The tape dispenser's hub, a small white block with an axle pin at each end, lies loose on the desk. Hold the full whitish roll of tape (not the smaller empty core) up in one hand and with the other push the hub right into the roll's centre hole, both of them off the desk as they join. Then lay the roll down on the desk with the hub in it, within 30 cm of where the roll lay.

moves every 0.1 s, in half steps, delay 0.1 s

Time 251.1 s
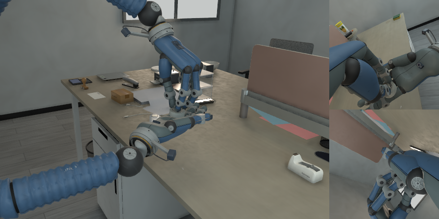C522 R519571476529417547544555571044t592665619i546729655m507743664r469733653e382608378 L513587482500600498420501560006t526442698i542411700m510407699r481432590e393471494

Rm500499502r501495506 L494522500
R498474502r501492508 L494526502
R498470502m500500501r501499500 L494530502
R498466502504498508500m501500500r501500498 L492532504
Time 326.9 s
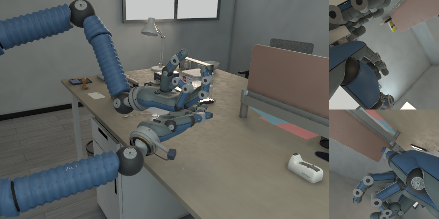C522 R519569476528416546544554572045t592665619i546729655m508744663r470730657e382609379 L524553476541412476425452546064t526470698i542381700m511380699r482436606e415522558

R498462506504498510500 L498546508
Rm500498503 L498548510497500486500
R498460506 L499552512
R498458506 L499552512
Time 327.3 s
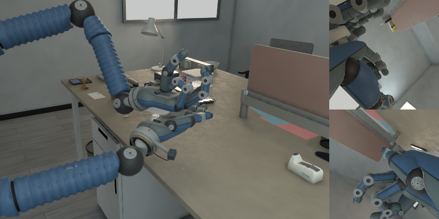C522 R519570476528416546544554572045t592665619i546729655m508745662r470730656e382609379 L524553476541412476425453546064t526470698i542381700m511380699r482436606e415522558

R500454506507498512500 L499554512
Rr499498503
hold
Rr499498503
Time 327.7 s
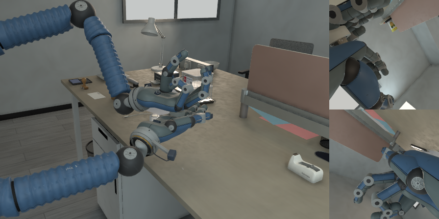C522 R520570476529416546544554572045t592665619i546729655m508745662r469731655e382609380 L524554477541412476425453546064t526470698i542381700m511380699r482436606e415522558

R496452506504498510500m499496504 L498550510499500484500
Rr500496505
hold
Rm500496505r500495506
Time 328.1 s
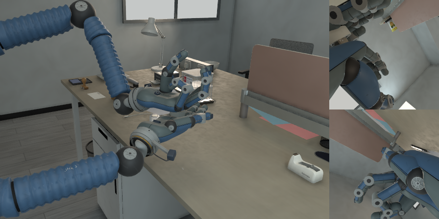C522 R520570476529416546544554571045t592665619i546729655m507744662r469733654e382609380 L524554477541412477425453547064t526470698i542381700m511380699r482436606e415522558

hold
Rr500495506
Rr500495506
Rm500497505
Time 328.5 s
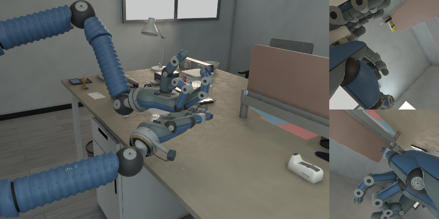C522 R520570476529416546544554571045t592665619i546729655m507744662r469732654e381609379 L524554477541412477425453547064t526470698i542381700m511380699r482436606e415523558

R498450506r500495506
Rr500495506
Rm501496504
Rm500496505
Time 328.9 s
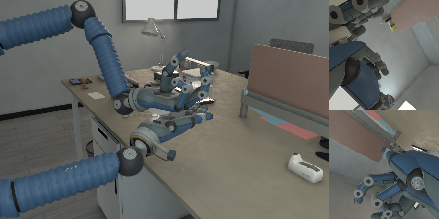C522 R520570476529416546544554571046t592665619i546729655m508747660r469731656e381609380 L524553476540411477425453547064t526470698i542381700m511380699r482436606e415523558

Rm500497503
Rm500495506
Rm500493508
Rm500493507
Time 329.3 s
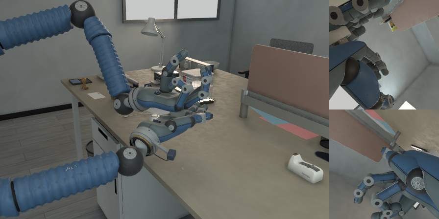C522 R520570476529416546544554571046t592665619i546729655m508746661r469731656e382609380 L524554477541412477425453547064t526470698i542381700m511380699r482436606e415522558

Rr501496504
hold
Rm500496505
Rm500497503
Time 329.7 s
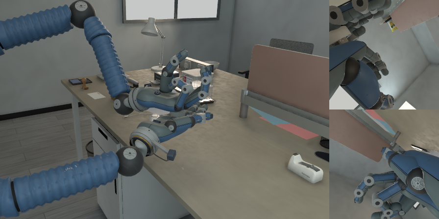C522 R520570476529416546544554571044t592665619i546729655m508742664r470730656e382609380 L524554477541412477425453547064t526470698i542381700m511380699r482436606e415522558

Rm500496505
Rm500497504r499497504
Rm500496505
Rm500498503r499497503
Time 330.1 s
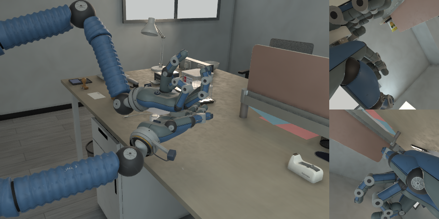C522 R519570476529416546544554571044t592665619i546729655m508743664r470731655e382609380 L524554477541412477425453547064t526470698i542381700m511380699r482436606e415522558

hold
Rm500498503
Rr500496505
R498454506r500497504
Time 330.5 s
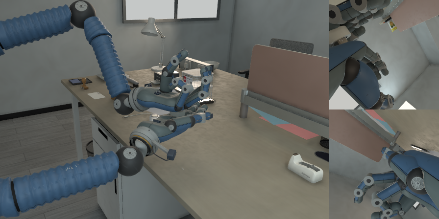C522 R520570476529416546544554571046t592665619i546729655m508746662r469730655e382609380 L524554477541412477425453547064t526470698i542381700m511380699r482436606e415522558

Rr500496505
Rr499497504
hold
Rm499495505
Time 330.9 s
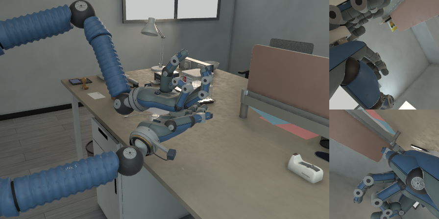C522 R520570476529416546544554571046t592665619i546729655m508746662r469731655e382609380 L524554477540412477425453547064t526470698i542381700m511380699r482436606e415522558

hold
hold
hold
hold
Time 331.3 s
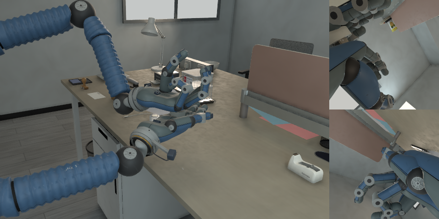C522 R519570476529416546544554571044t592665619i546729655m507743663r469731655e382609380 L524554477541412477425453547064t526470698i542381700m511380699r482436606e415522558

Rr500497504
hold
Rm500497504r501496505
hold
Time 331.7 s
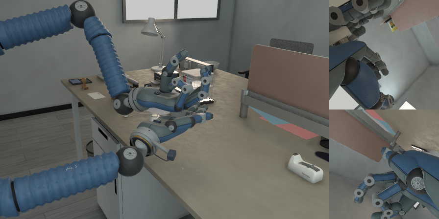C522 R520570476529416546544554571045t592665619i546729655m507744663r469732654e382609380 L524554477541412477425453547064t526470698i542381700m511380699r482436606e415522558

Rm501498503 L501552512
L501554514501500486500
R498454504 L501554516
R496454504505496512500r500495506 L503552516503500484500
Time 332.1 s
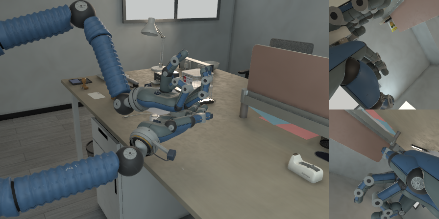C522 R520570476529416546544554571045t592665619i546729655m508745662r470732655e382609380 L524554477541412477425453547064t526470698i542381700m511380699r482436606e415522558

L503552518
R498454502503496512500 L505552518
L505552520505502482500
Rm499496505 L505552522
